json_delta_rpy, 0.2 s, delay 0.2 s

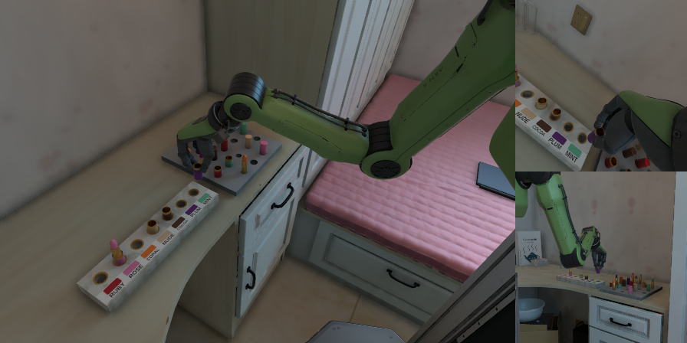R 538 -256 117, -1 0 -100, 95 -33 -1, 12, tips 15 33 124, 24 60 126, 6 60 125, -10 43 56. Camera 370 276 601, 5 -74 -67, -99 -12 6

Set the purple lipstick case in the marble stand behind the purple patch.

{"arm": {"position": {"x": 3.6, "y": 5.9, "z": -19.9}, "rotation": {"roll": -0.2, "pitch": 0.3, "yaw": 0.9}, "grip": 0.00}}
